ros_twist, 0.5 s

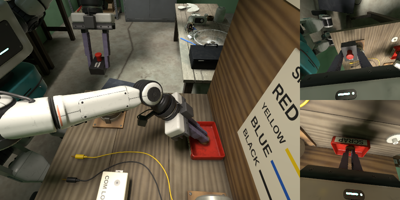R 773 -12 38, 68 9 -73, -12 99 0, 11. L 381 145 160, 5 -36 -93, 99 13 0, 50. Base. Camera 664 -322 516, -14 67 -73, 98 19 -1

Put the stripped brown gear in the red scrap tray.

right_twist: {linear: {x: 0.001, y: 0.001, z: -0.012}, angular: {x: 0.00, y: 0.00, z: 0.00}}
right_gripper: {position: 0.026}
left_twist: {linear: {x: 0.000, y: 0.000, z: 0.000}, angular: {x: 0.00, y: 0.00, z: 0.00}}
left_gripper: {position: 0.040}
cmd_vel: {linear: {x: 0.000, y: 0.000}, angular: {z: 0.000}}
